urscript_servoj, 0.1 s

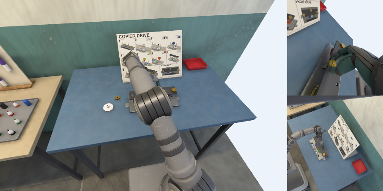R joints -32 40 -29 69 -17 87 109, 533 14 73, 0 1 -100, -16 -99 -1, 20, tips 14 23 104, 20 55 105, 5 56 105. Torso joints 441. Base. Head -9 47. Camera 19 147 574, 68 -11 -73, -16 -99 0
servoj([-0.5536, 0.6917, -0.5045, 1.1976, -0.2947, 1.5127, 1.8994])
rq_move(191)
set_thumb([0.014, 0.023, 0.104])
set_index([0.020, 0.055, 0.105])
set_middle([0.005, 0.056, 0.105])
set_torso([0.441])
set_base([0.000, 0.000, 0.0000])
set_head([-0.1609, 0.8140])

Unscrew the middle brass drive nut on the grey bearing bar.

servoj([-0.6157, 0.4096, -0.4693, 1.5999, -0.5060, 1.0494, 1.5488])
rq_move(238)
set_thumb([0.013, 0.037, 0.100])
set_index([0.019, 0.049, 0.104])
set_middle([0.005, 0.050, 0.103])
set_base([0.000, 0.000, 0.0001])
